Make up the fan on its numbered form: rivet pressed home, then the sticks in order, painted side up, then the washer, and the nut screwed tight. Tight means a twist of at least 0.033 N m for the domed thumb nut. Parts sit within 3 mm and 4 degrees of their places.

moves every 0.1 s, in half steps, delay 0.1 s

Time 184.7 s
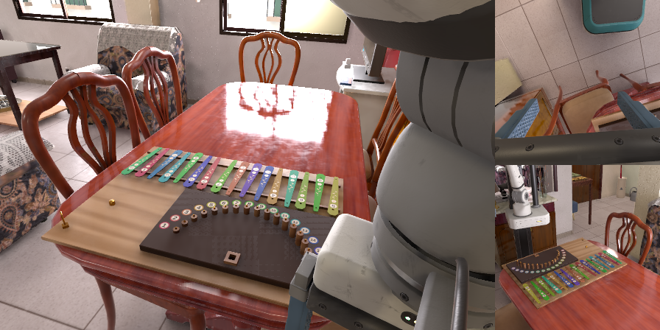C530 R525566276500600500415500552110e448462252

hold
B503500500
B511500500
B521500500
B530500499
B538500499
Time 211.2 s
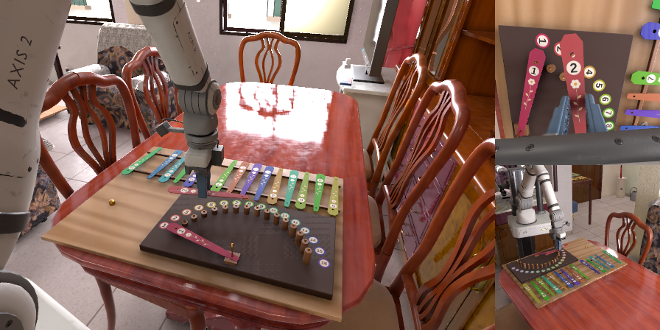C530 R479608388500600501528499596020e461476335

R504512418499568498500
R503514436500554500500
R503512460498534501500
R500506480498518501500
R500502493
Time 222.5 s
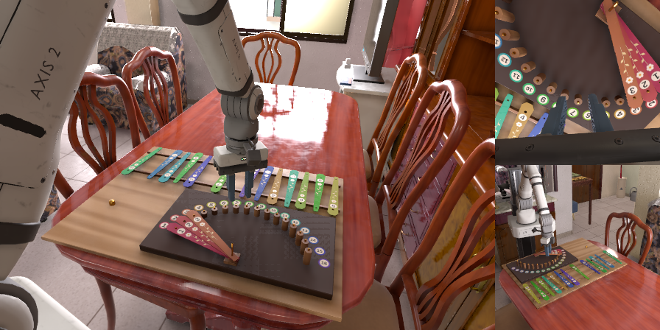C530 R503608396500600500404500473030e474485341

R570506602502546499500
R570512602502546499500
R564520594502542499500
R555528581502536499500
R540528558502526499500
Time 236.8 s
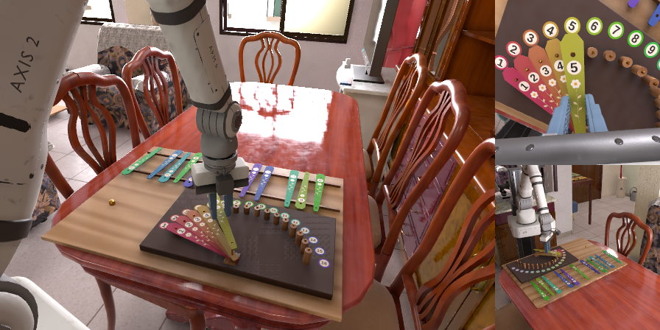C530 R489614379500600501595500532020e468477335

R502526499
R500526500
R500520500
R500512500
hold
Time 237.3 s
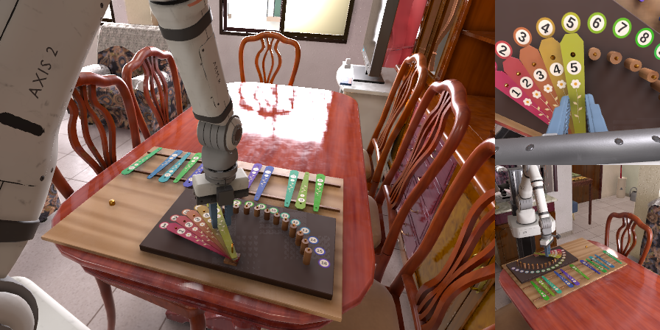C530 R489620379500600501595500532020e470480338

hold
hold
R500500500500500500510
R500500500500500500508
hold
hold
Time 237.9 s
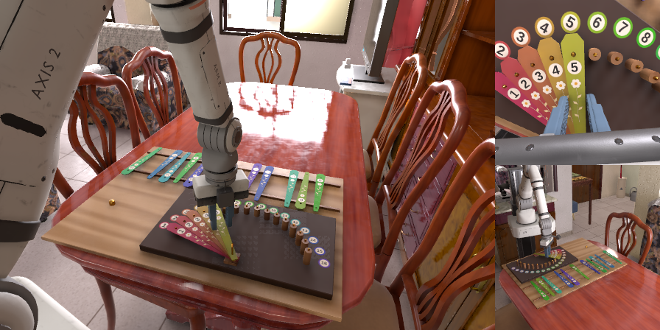C530 R489620379500600501595500532029e470481338

R500490500
R501476502
R514460512500504500497
R534446529500512500500
R558450552500518500500
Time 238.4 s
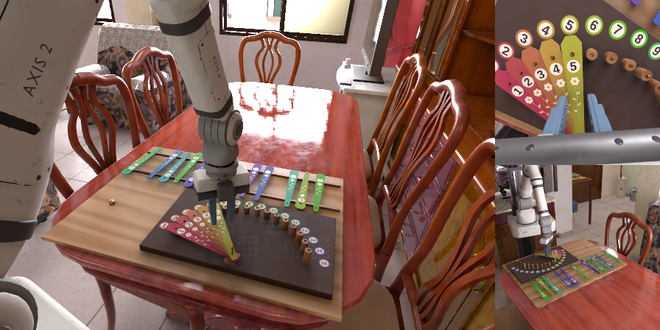C530 R490616380500600501595500531027e469479336

R579470571500524500500
R595490582498528501500
R598498586500530500500
R598500586500530500500
R598500586502530499500
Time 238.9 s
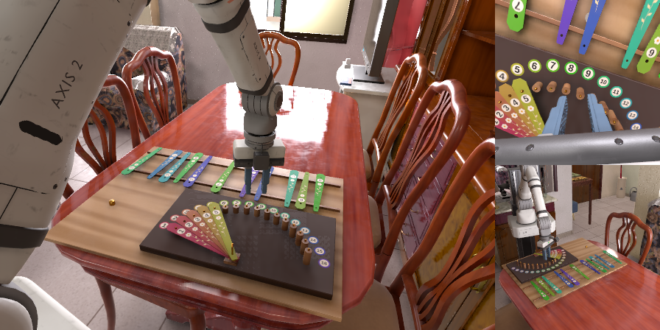C530 R512608399500600500600500509027e478486341

R600504588500532497500
R600510588500530497500
R593520583502528499500
R581530572502524499500
R558530552502518499500
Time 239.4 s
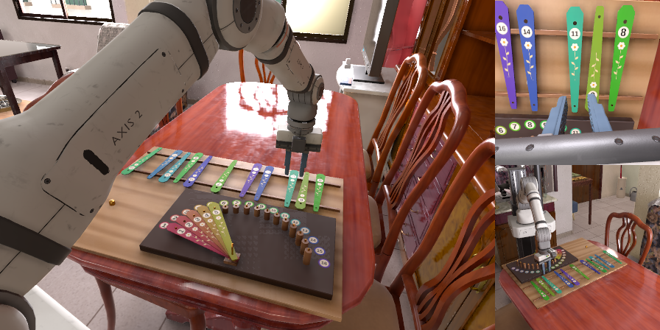C530 R539610422500600500598500481027e492510354

R534522529502510499500
R515512514502506499500
hold
R498502501500500500500
hold
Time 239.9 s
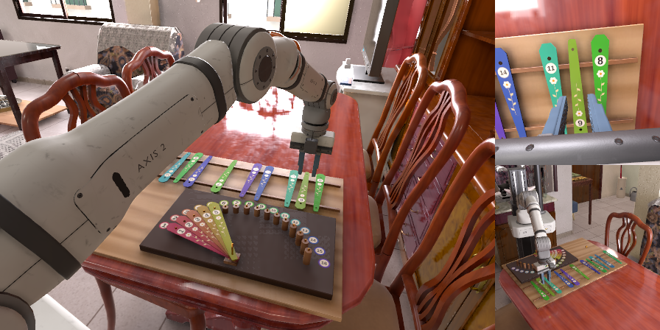C530 R547615430500600500596500471027e497525358

hold
R500514500
R500532500
R500542500
R501538502
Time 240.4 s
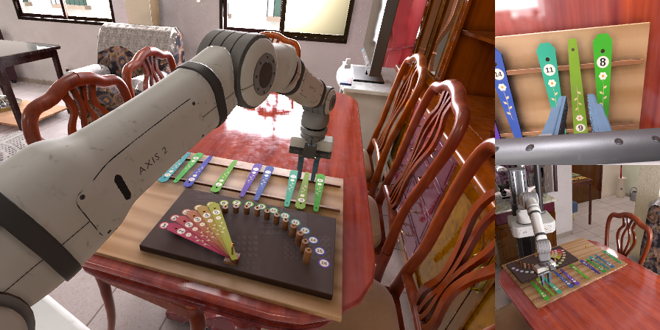C530 R547620430500600500596500472027e497528359

R500530500
R500520500
R499512498
R499508498500500500486
hold
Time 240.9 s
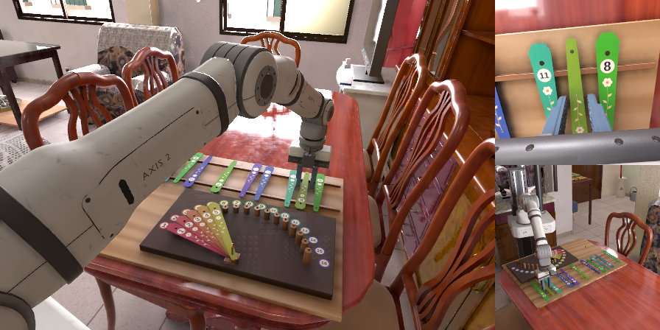C530 R547626430500600500596500472027e498532360

hold
R500498500
R500496500
R500484500
R499466498500498500500
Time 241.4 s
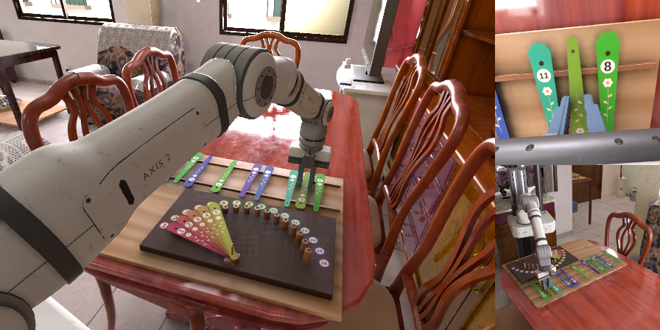C530 R547625430500600500596500472019e498531360

R492442493500488500500
R487424485500474500500
R475426473500454500500
R466442463500434500500
R459468458500422500500
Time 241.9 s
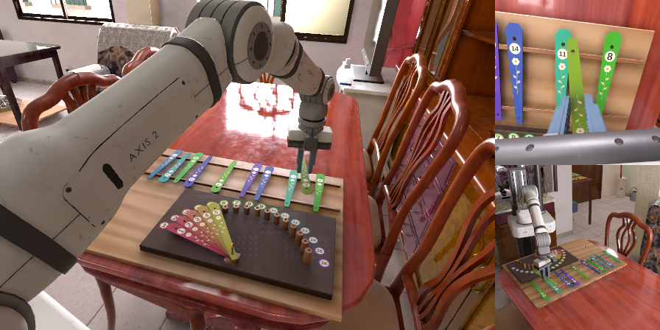C530 R543610426500600501600500497019e495518356

R457488455500416500500
R456498453498414501500
R456498453498414501500
R456498453500414500500
R456500453500412500500
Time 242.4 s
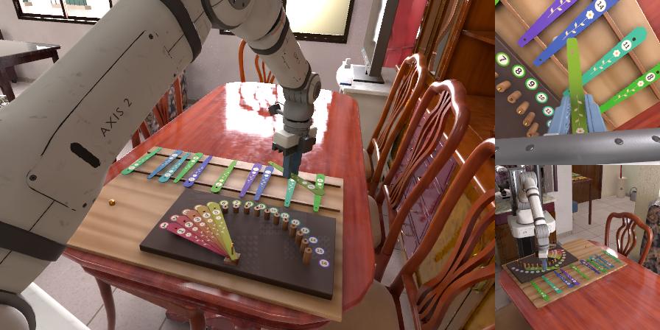C530 R530608412500600501566499575019e487498348

R456500453500412500500
R455500456500414500500
R454498454500414500500
R456498453497414500500
R457500452497414500500
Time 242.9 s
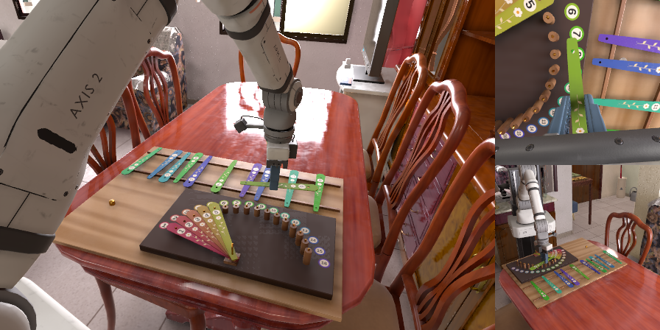C530 R518607400500600501491499600019e480488341

R456500453500414500500
R456500453500412500500
R456498453500412500500
R457500455498414501500
R457500455498414501500
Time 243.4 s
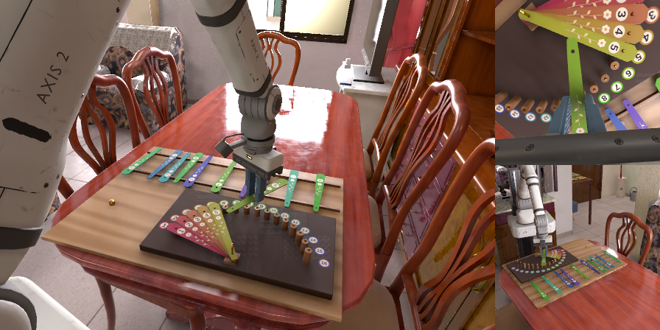C530 R507608389500600501427500568019e475481336

R456502453500414500500
R457506455500414500500
R460512460500424500500
R469516468500438500500
R479512478500460500500
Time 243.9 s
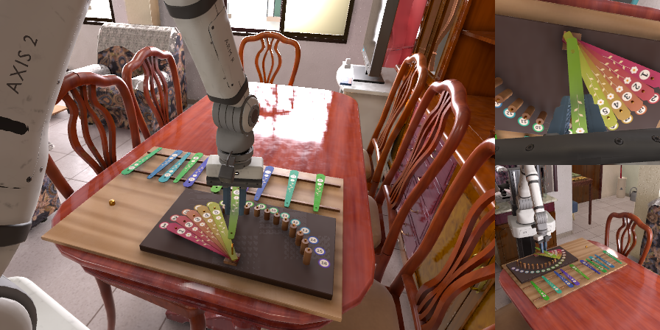C530 R496610377500600501400500500019e470475330

R490506490500478500500
R496504495
hold
hold
hold
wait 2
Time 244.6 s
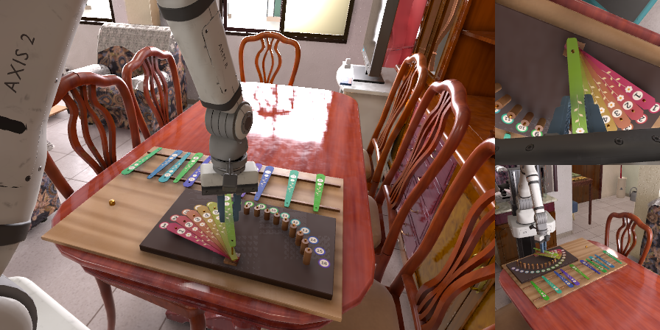C530 R494611375500600501401500485019e469475330

hold
R500502500
R498506501500498500500
R498512501
R500514500
R502518499
R499522498
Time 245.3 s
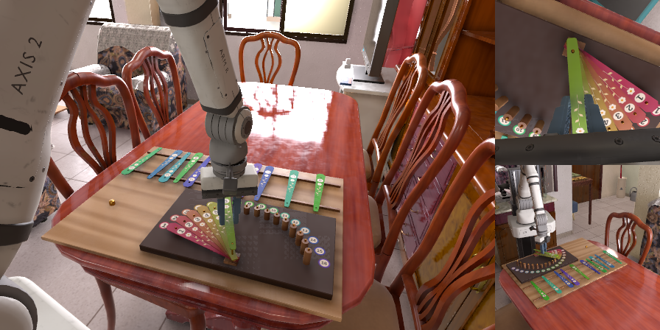C530 R494614375500600501401500484019e470476332

R500524500
R500522500
R500518500
R500510500
R499504498
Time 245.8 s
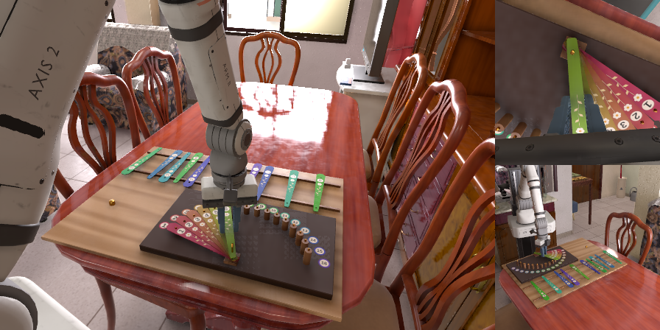C530 R494620375500600501401500484019e472479335

hold
R500500500
hold
R500500500500500500510
R500500500500500500508
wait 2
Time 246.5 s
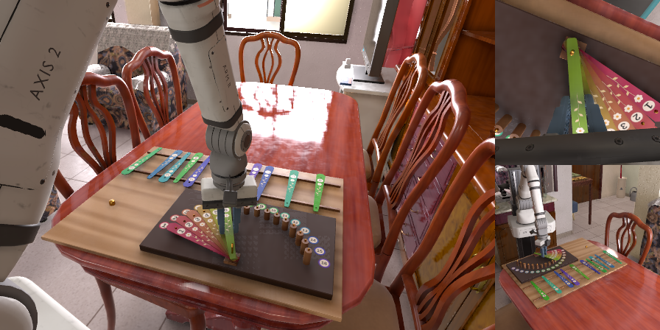C530 R494620375500600501401500484027e472480336

R500498500
R500486500
R499472506500500500504
R497456522500504500500
R496446548500510500500
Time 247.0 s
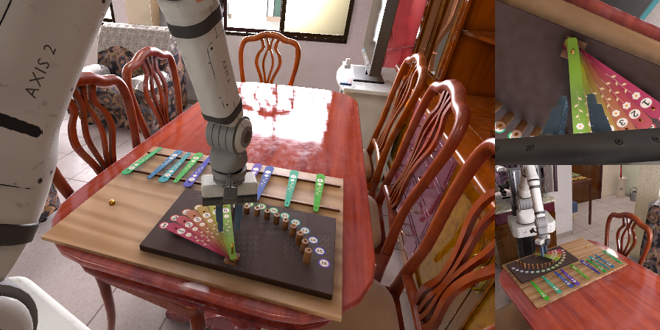C530 R494617375500600501401500484028e471478334

R491460576500516500500
R491478599500520500500
R490494614500522500500
R489498620500524500500
R488500618500524500500
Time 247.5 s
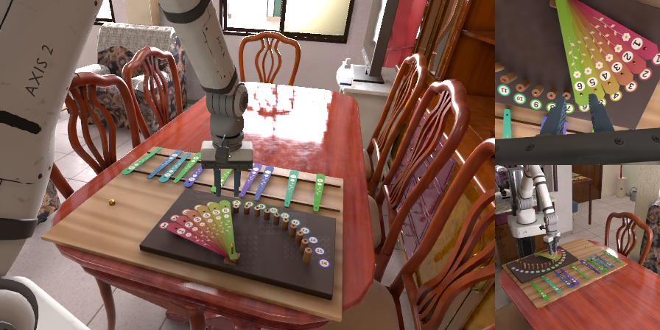C530 R492609397500600500400500500031e467481340

R488502618500524500500
R488510618501524502500
R488518616501524502500
R491526599502520499500
R494528579502516499500
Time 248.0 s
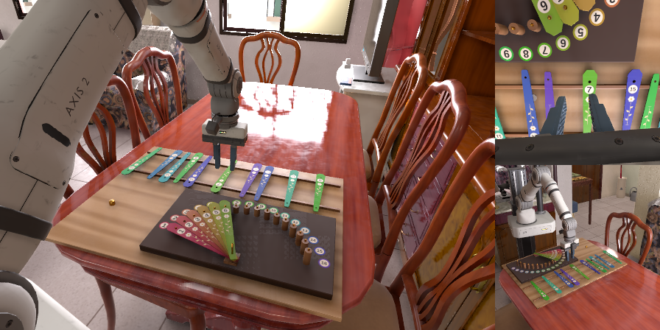C530 R489610429500600500403500522031e466498357

R494522549503510500500
R498514524
R499506508
R501502502500500500500
R500500500
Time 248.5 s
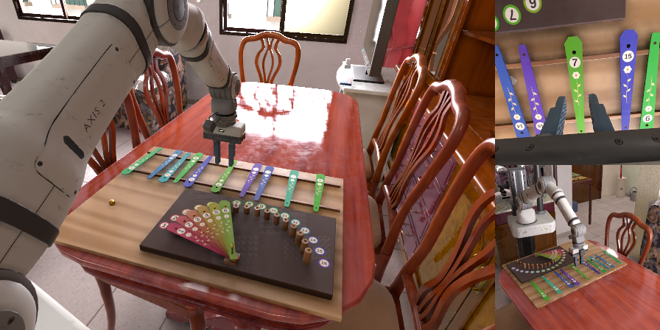C530 R488615441500600500405500530031e466509365

hold
hold
hold
R500516500
R500532500
R500542500
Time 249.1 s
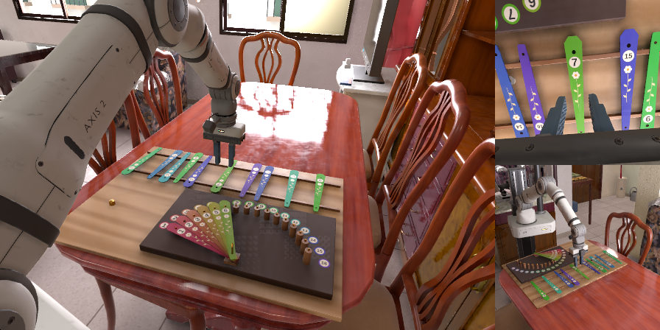C530 R488617441500600500405500530031e466510365

R500538500
R500530500
R500520500
R502512499
R502506499500500500485
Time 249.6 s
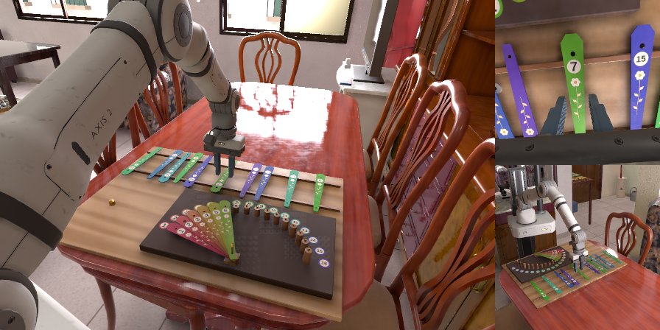C530 R488626441500600500405500530031e467515368

R500502500
hold
hold
R500498500
R500484500
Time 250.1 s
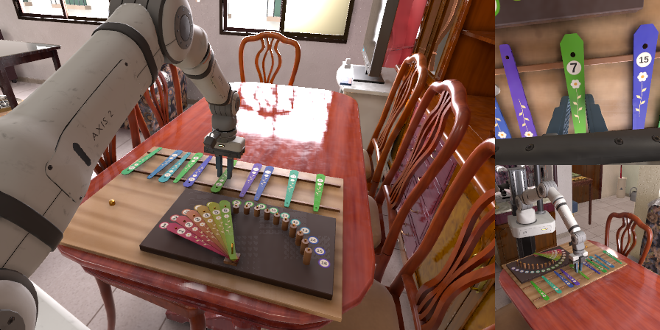C530 R488627441500600500405500530020e467515368

R500468497500502500500
R500442490500512500500
R501426482500524500500
R505426466500544500500
R509442451500564500500
